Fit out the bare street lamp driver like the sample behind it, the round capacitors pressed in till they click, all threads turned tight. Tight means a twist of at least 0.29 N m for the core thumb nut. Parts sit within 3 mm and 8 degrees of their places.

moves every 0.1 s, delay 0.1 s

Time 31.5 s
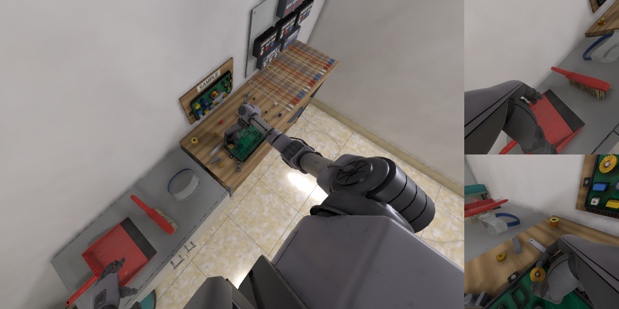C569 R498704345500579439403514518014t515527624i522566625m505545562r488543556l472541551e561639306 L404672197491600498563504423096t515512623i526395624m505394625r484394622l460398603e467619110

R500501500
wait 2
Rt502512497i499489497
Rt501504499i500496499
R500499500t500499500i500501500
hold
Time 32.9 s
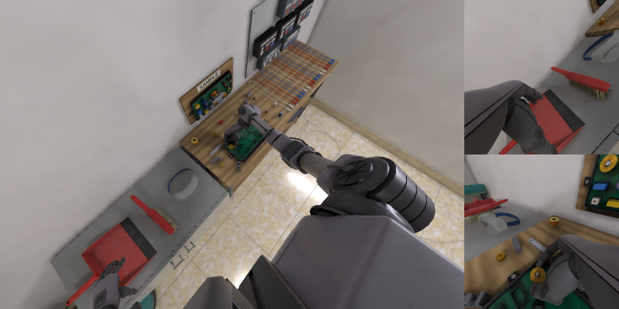C569 R498704345500579439403514519018t515524624i522569625m505545562r488543556l472541551e561639306 L404672197491600498563504423096t515512623i526395624m505394625r484394622l460398603e467619110

R500493500502500500500i500501500m500498507r500497507
R500489499506500500500m500499508r500498507l500499504
R500485497518500499500m500500506r500499505l500499504
R500483495529500499500r500500503l500499504
R500484493531500500500m500500502l500499504
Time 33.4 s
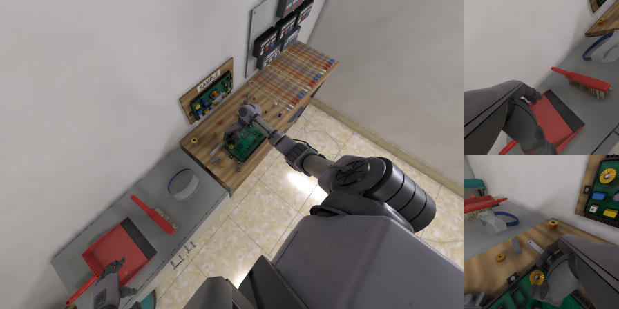C569 R498700345501586449403513520019t515523624i523570625m505543572r489540564l473539556e567641302 L404672197491600499563504423096t515512623i526395624m505394625r484394622l460398603e467619110

R500487494527500501500m500500501
R500493498516500501500r500500501
hold
hold
hold
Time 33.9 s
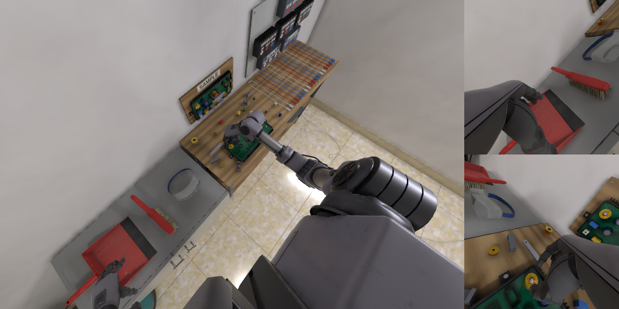C569 R498695345500599484403503523019t515523624i523570625m505543574r489540566l473538560e576645289 L404672197491600498563504423096t515512623i526395624m505394625r484394622l460398603e467619110

Rt500496501i500505502m500500505
Rt500486502i502517502m500504522
Rt500474501i502526501m500525543
Rt500471498i503526498m500549544
Rt500478497i502519497m500558529
